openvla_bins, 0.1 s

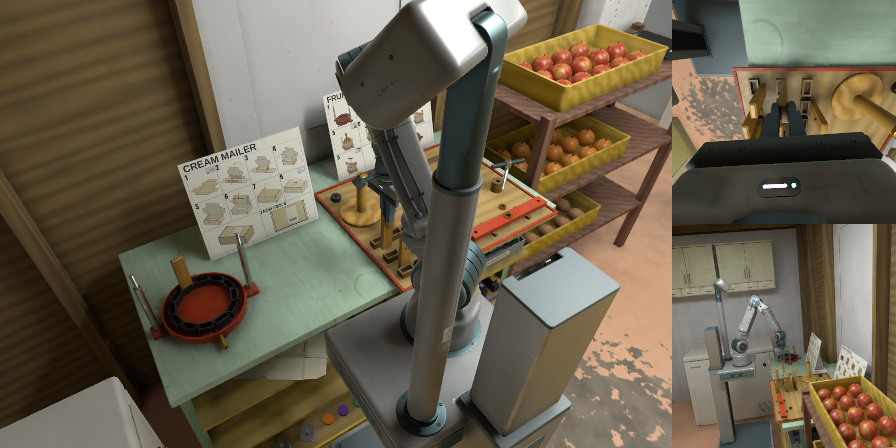R 134 -22 1250, 4 74 67, -58 -53 62, 11. Base. Camera 1005, -5 -74 -67

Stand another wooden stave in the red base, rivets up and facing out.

109 125 125 127 109 111 0 128 128 128
